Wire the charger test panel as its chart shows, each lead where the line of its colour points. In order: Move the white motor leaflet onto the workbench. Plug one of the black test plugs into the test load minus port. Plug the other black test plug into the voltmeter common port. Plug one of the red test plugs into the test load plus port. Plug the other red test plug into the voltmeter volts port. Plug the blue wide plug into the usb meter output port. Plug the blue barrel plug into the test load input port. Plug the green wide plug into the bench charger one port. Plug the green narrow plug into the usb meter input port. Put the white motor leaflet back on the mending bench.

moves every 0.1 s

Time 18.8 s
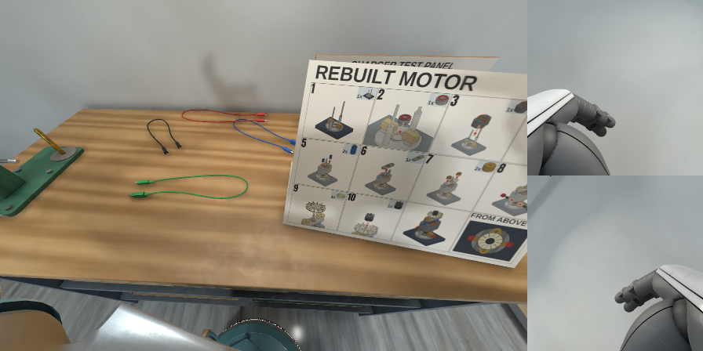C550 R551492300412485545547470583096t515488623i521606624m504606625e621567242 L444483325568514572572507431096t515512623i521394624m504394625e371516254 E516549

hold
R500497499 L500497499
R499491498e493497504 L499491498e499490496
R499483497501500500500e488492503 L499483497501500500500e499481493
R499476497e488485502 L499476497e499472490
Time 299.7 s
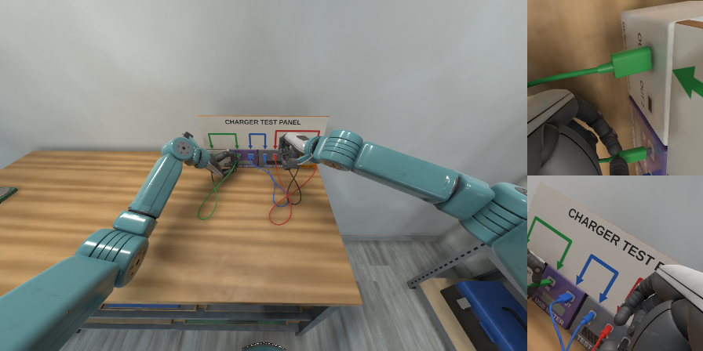C543 R515586363466590528480464591011t518528606i517565608m506544574e600561291 L478602382583507555503400508000t518464606i521445608m507456563e428588287 E500543

hold
hold
hold
L501500500t501489494i502511493m500500501
L501500499t503480487i505519486m500501502
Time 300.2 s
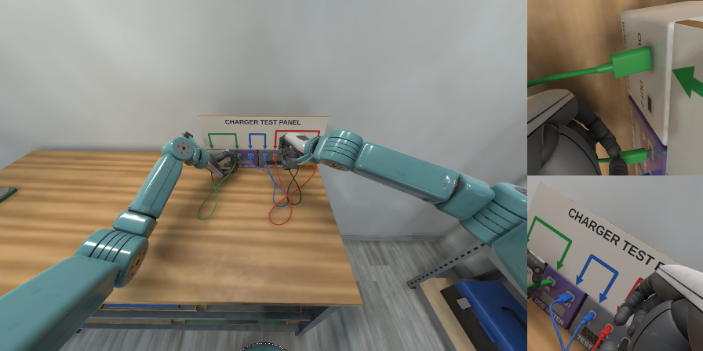C543 R515586363466590528480464591011t518528606i517565608m506544574e600561291 L478603382583507555503400508000t517463606i520446608m507455563e428588287 E500543

L501500498t504476483i505522482
L500499498i504522482m499500500
Lt504479486i504520485m500499498
Lt503483490i504517489m500499497
Lt503485492i503515491
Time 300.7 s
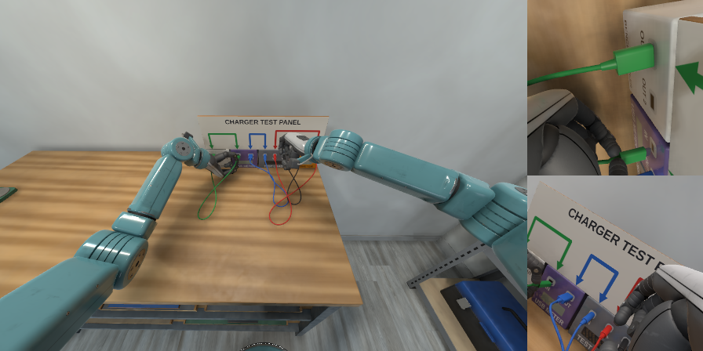C543 R515586363466590528480464591011t518528606i517565608m506544574e600561291 L478602381583507555504400508000t517463607i519446609m506455562e428588286 E500543

Lm500500499
L500500500500499500500
L500500500502496502500
L500500499503493505500i503515490m500500501
L500500499504492506500
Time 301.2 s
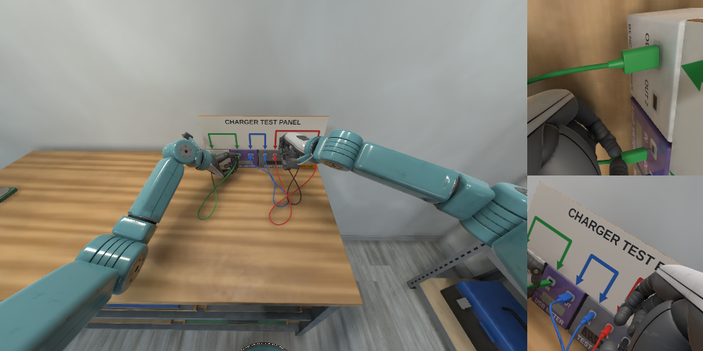C543 R515586363466590528480464591011t518528606i517565608m506544574e600561291 L478602381580509559507400506000t517463607i519446609m506455561e428590285 E500543

L500500500504492505500
L500501500502495503500
hold
hold
hold
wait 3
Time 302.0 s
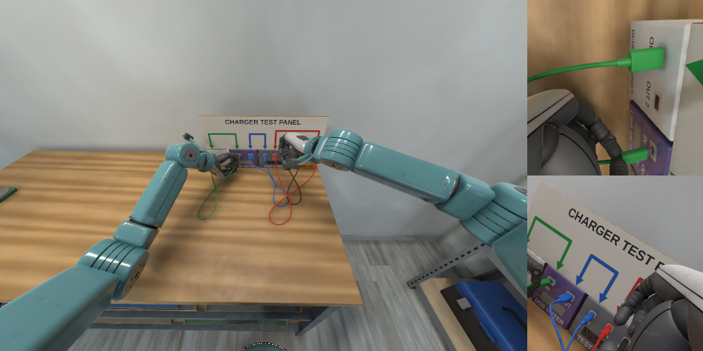C543 R515586363466590528480464591011t518528606i517565608m506544574e600561291 L478602381575510565511401503000t517463607i519446609m506454562e428592283 E500543

hold
hold
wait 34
L501500501
L501500502
L500499504t502483489i503516488
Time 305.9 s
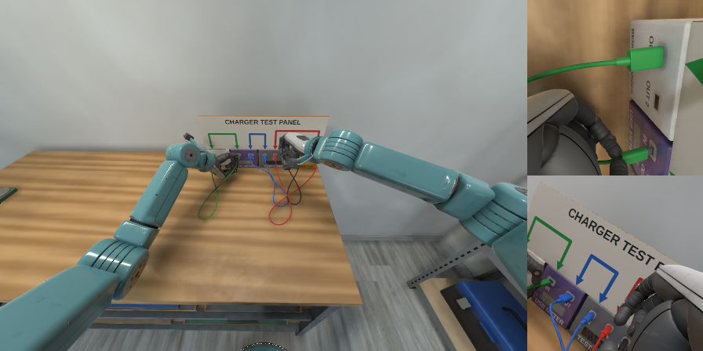C543 R515586363466590528480464591011t518528606i517565608m506544574e600561291 L478603382575511565511401503000t517463607i519446609m506454562e428592283 E500543

L499499505t503480487i504519486
L498498505t504477485i505521483
L498498506t505475482i506523480
Lt505473479i506525477
L499498506t506471477i507527475
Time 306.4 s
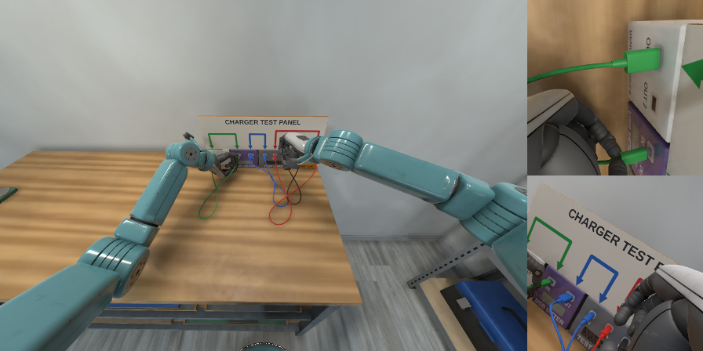C543 R515586363466590528480464591011t518528606i517565608m506544574e600561292 L477603382575511565511401504000t516463607i519446609m506454562e428591284 E500543

hold
hold
L499498507
L499498508
L498497509
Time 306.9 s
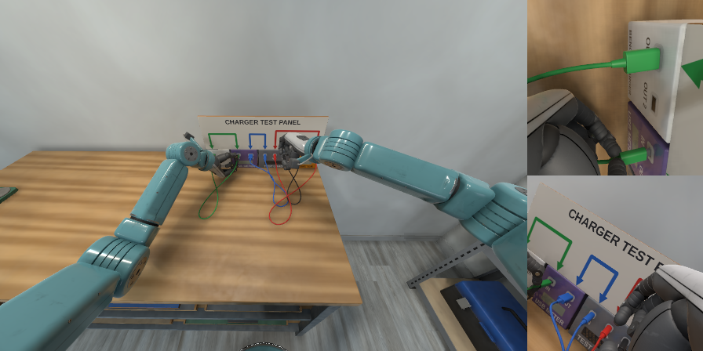C543 R515586363466590528480464591011t518528606i517565608m506544574e600561292 L477603383575511565511401504000t516462607i518445610m506454562e428591285 E500543

L498496510
hold
hold
hold
L498496509
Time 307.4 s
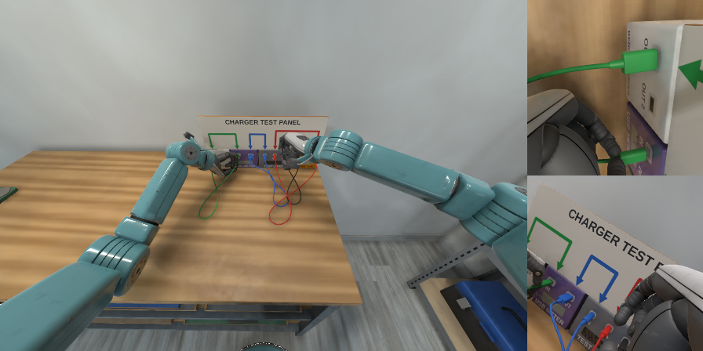C543 R515586363466590528480464591011t518528606i517565608m506544574e600561292 L477603383575511565511401504000t516462607i518445610m506454562e429591285 E500543

L498495510
L498495511
L498496511
Li508530473
hold
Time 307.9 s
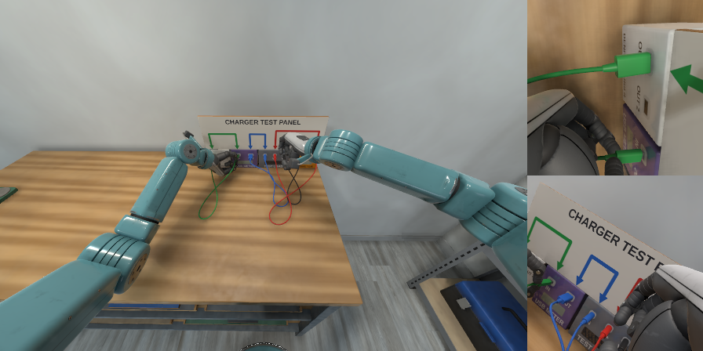C543 R515586363466590528480464591011t518528606i517565608m506544574e600561292 L477602384575511565511401504000t514460605i518444610m506454562e429590286 E500543

hold
L502496508
L503495508
L503495509
hold
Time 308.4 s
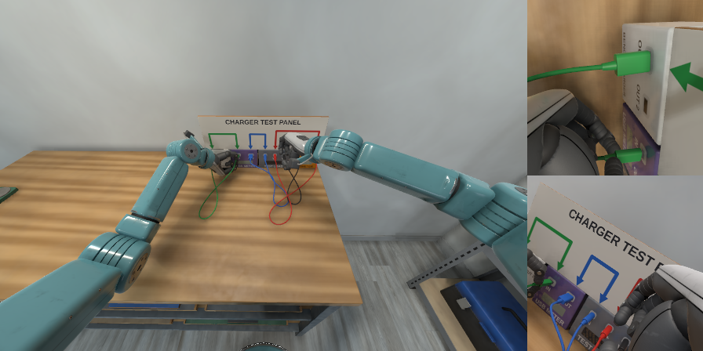C543 R515586363466590528480464591011t518528606i517565608m506544574e600561292 L477602384575511565511401504000t514460605i518444610m506454562e429590286 E500543

hold
hold
hold
hold
hold
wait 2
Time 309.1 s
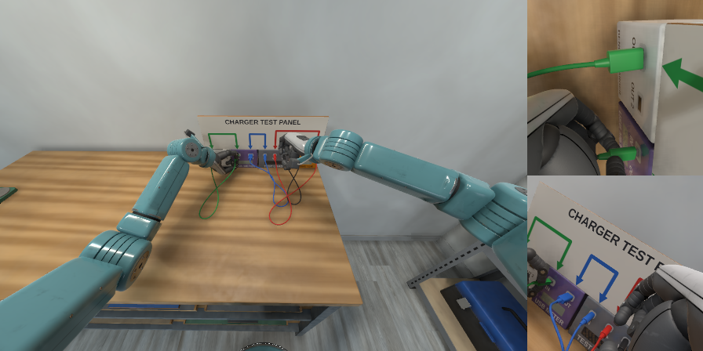C543 R515586363466590528480464591011t518528606i517565608m506544574e600561291 L478602385575511565511401504000t516460605i518444610m506454562e430589286 E500543

hold
hold
hold
hold
hold
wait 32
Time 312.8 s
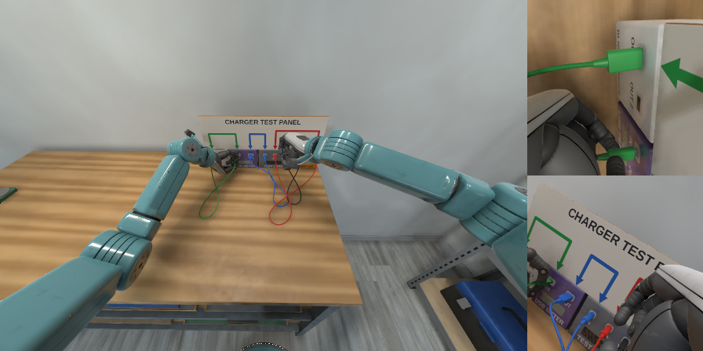C543 R515586363466590528480464591011t518528606i517565608m506544574e600561291 L478602385575511565511401504000t516460605i518444610m506454562e430589286 E500543

L502497503501493500500
L503498504501486500500e504505496
L502498504501489500500
hold
hold
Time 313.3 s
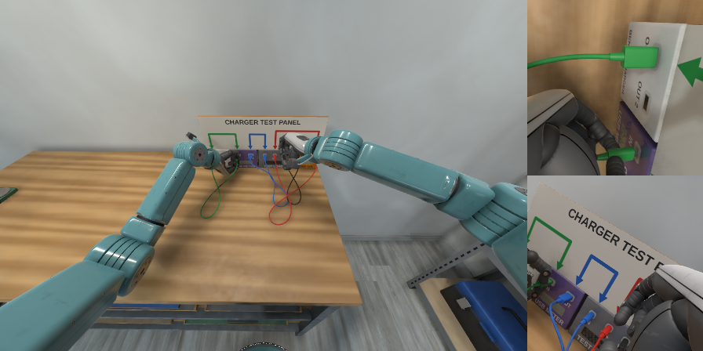C543 R515586363466590528480464591011t518528606i517565608m506544574e600561291 L478602386566511575511401505000t516460605i518444610m506454562e431591285 E500543

hold
L499497505
L499497506
L499497508
L499497509
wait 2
L498495509
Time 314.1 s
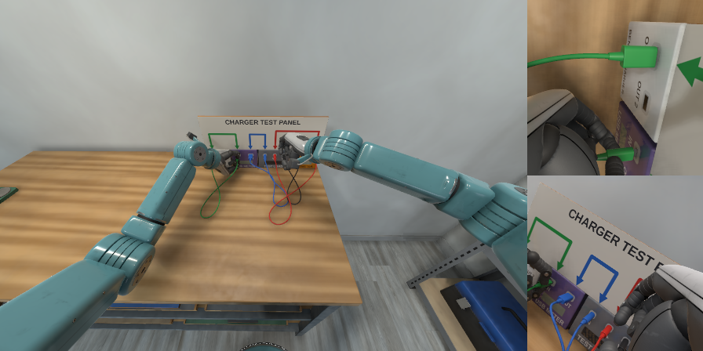C543 R515586363466590528480464591011t518528606i517565608m506544574e600561292 L478602386566511574511401506000t515460605i518444610m506454562e431591286 E500543

L498495510
L498495511
L497495509
hold
hold
hold
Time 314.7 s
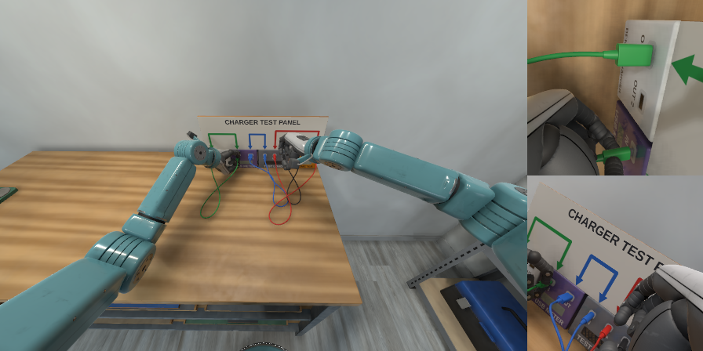C543 R515586363466590528480464591011t518528606i517565608m506544574e600561292 L478602387566511574511401506000t514460605i518443610m506454562e431590286 E500543

Rt513506503i500505503m500499504
Rt535523500i499534509m499509530
Rt545541489i500558502m497551551
Rt534553474i508565486m498596531
Rt507554467i508543480m500594498
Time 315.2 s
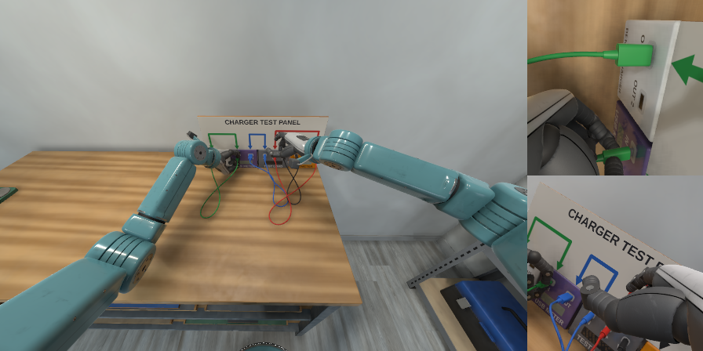C543 R515586363466590528480464591027t565566599i518623612m504593627e600561292 L478602387566511574511401506000t514460605i518443610m506454562e431590286 E500543

Rt490538476i508519486
Rt489520485i504504496m501518487
Rt495504498i499493508m500501499
Rt498486509i492463525m499463518
Rt490470515i491432528m500414505
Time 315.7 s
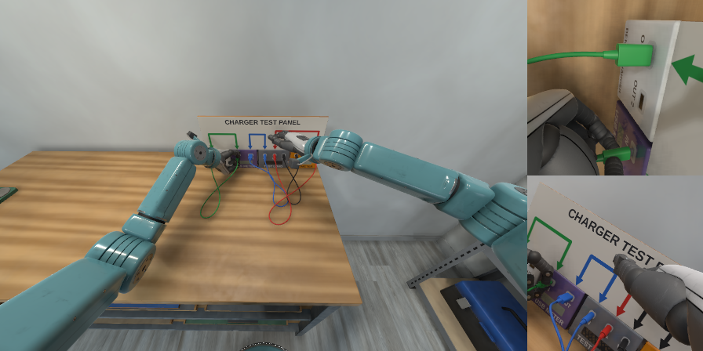C543 R515586363466590528480464591012t556595582i520619617m504624622e600561292 L478602387566511574511401506000t514460605i518443610m506454562e431590286 E500543

Rt478458509i494424516m502407469
Rt469457497i500442501m502439450
Rt476470494i501471496m502480463
Rt486485494
Rt495494498i500495499m500499496
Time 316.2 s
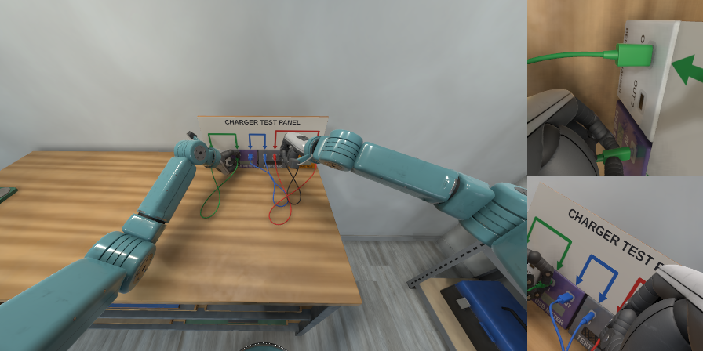C543 R515586363466590528480464591000t523547582i517550625m506544576e600561292 L478602387566511574511401506000t514460605i518443610m506454562e431590286 E500543

R499501501t498498499i501495499m500500498
R497501501504499498500t498498499i500498500
R494502501508498496500
R492503501510498494500t499499499 L497495508502501500500
R492503501511498494500
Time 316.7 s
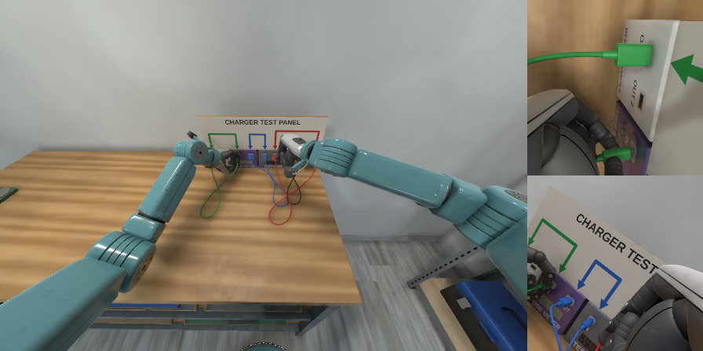C543 R513586363471588538475455586000t521544580i517547624m506544574e599563292 L478602387567511574511401506000t514460605i518443610m506454562e431590286 E500543

R492503501512497493500 L497495507502501500500
R491504501513496492500 L497495507501501500500
R489504502515494491500 L497495507501501500500
R489504502516493490500 L497495507502501500500
R489504502515493490500 L497496507502501500500
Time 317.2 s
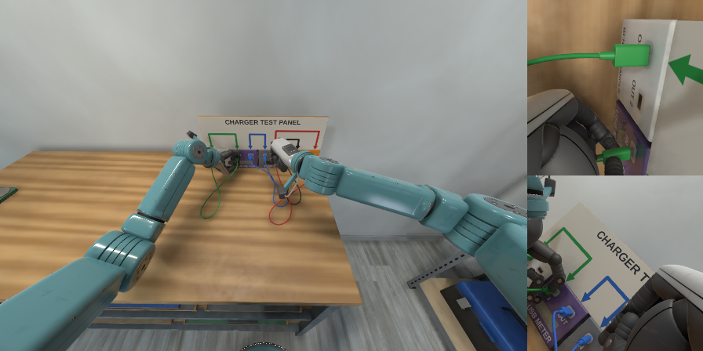C543 R508588364480579558459440569000t521544580i517547624m506544574e596567292 L478602387568511572510401505000t514460605i518443610m506454562e431590286 E500543

R489504502515493490500e495504501 L498496507502501500500
R489505502514492490500 L498496506501501501500
R490504502514492490500 L498496506501502501500
R490504502513491490500
R489504502513490489500
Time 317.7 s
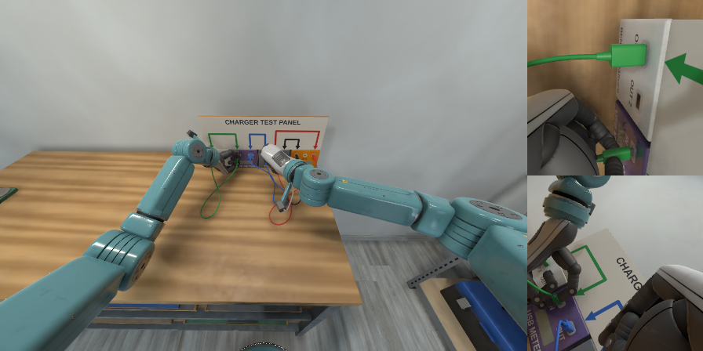C543 R503589365483565574439434544000t521544580i517547624m506544574e594570292 L478602387570512571511401505000t514460605i518443610m506454562e431589287 E500543

R490504502513490489500 L498496506501501500500
R490504502512489489500
R490505502511488489500 L498496506502501500500
R490504503510488489500
R490504503509488489500
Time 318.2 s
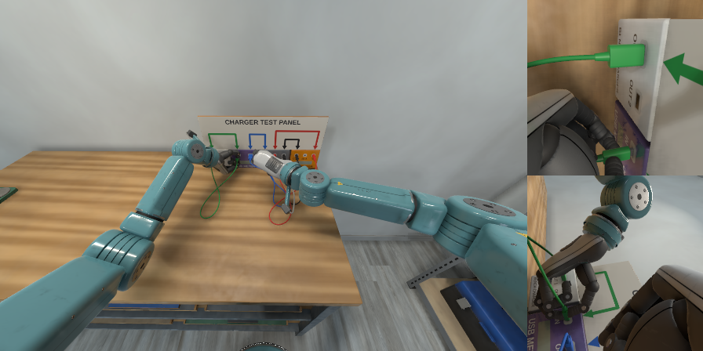C543 R497590366479552583419443515000t521544580i517547624m506544574e593569293 L478602387571511570511401505000t514460605i518443610m506454562e431589287 E500543

R490503503509488489500
R491503504509487489500
R491504503508486488500
R491503503507486488500
R490503504506486488500
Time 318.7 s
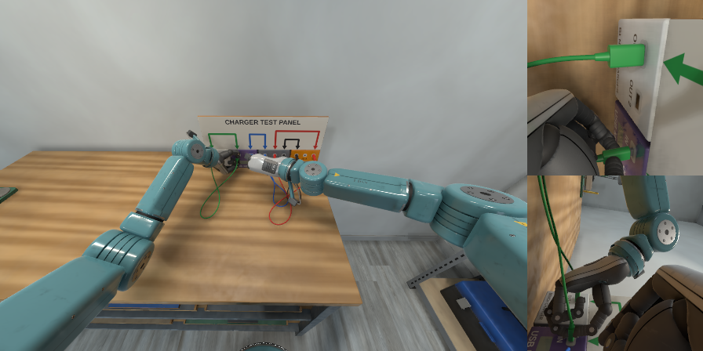C543 R492592367468545584409461486000t521544580i517547624m506544574e591565295 L478602387571511570511401505000t514460605i518443610m506454562e431589287 E500543

R490503504505486489500
R491503504504485489500
R491503504503485488500 L499496506
R490504506503485488500
R488508511502488491500
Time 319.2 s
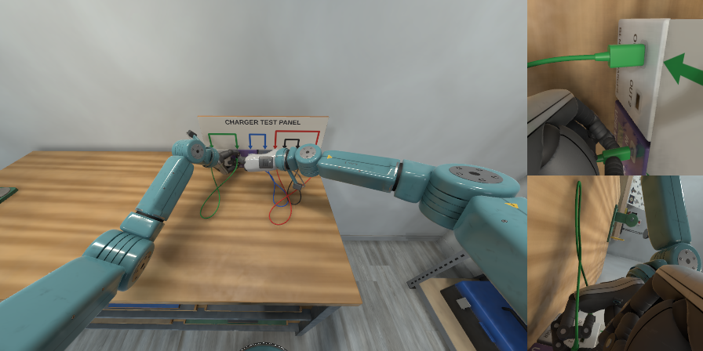C543 R486593370456547577410482459000t521544580i517547624m506544574e584557300 L478602387570511570511401505000t514460605i518443610m506454562e431589287 E500543

R486514516501492494500
R487515517500496497500
R490514515
R495508509
hold
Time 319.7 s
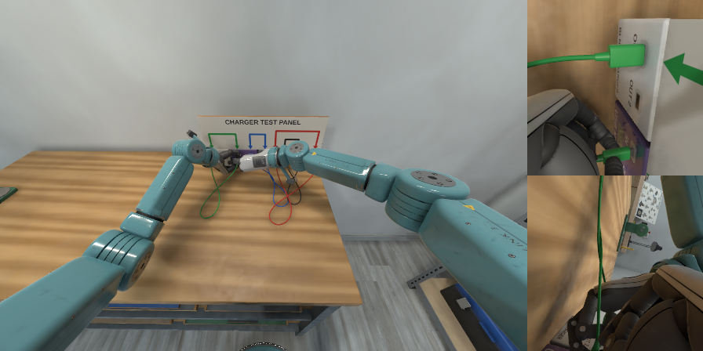C543 R481599376454548574412486454000t521544580i517547624m506544574e571561302 L479602387570511570511401505000t514460605i518443610m506454562e431589287 E500543

hold
R500501501
hold
R500502502
R497504505
R494506509
R494506510
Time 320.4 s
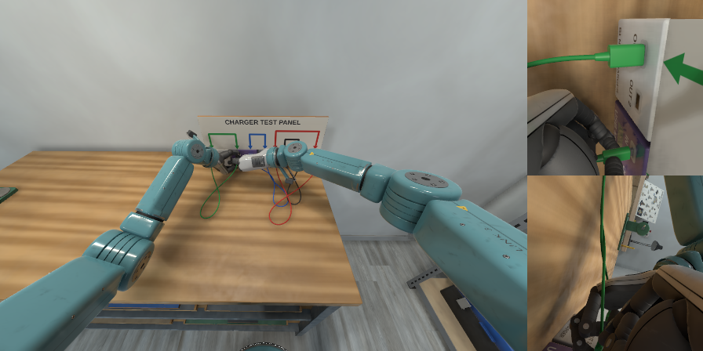C543 R480600377454548575412486455000t521544580i517547624m506544574e568563302 L478602387570511570511401505000t514460605i518443610m506454562e431589287 E500543

R496504509
R498502507
R500500506 L498496507
R500500505
R500500506 L498495508
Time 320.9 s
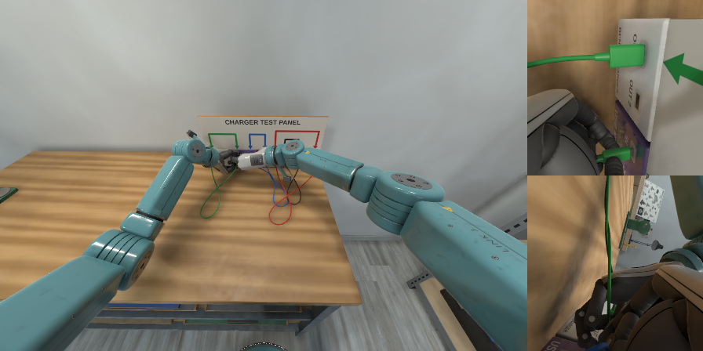C543 R479601380454548574412486454000t521544580i517547624m506544574e562563302 L478602387571511570511401505000t514460605i518443610m506454562e431589287 E500543

hold
hold
R501500506i500502501
R500500507i500503501 L498496508
R500500509
Ri499503501 L498497508
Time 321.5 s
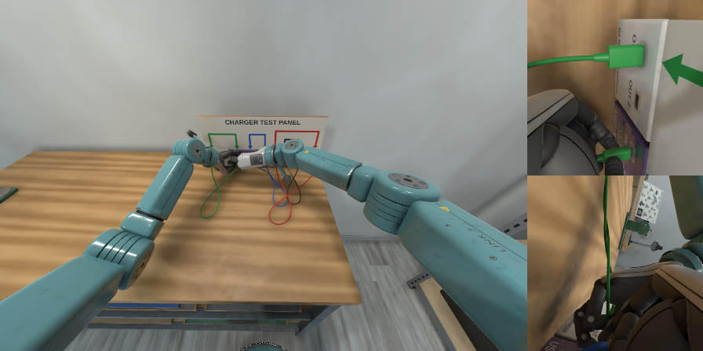C543 R479601381453548574412486454000t521544580i518548625m506544574e561563302 L478602388571511570511401504000t515460605i518443610m506454562e431589287 E500543

R500501509i499502501
hold
hold
hold
R502499501
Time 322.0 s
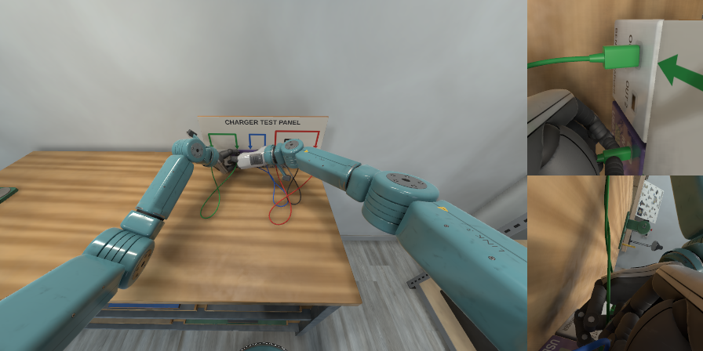C543 R479601381453548574412486454000t521544580i517547624m506544574e561563302 L478602388571511570511401504000t515460605i518443610m506454562e431588287 E500543

R504497494
R506493485i499500500 L499497503
R509488479 L499498502
R514481477i500499500 L500499500
R517475477 L500499499
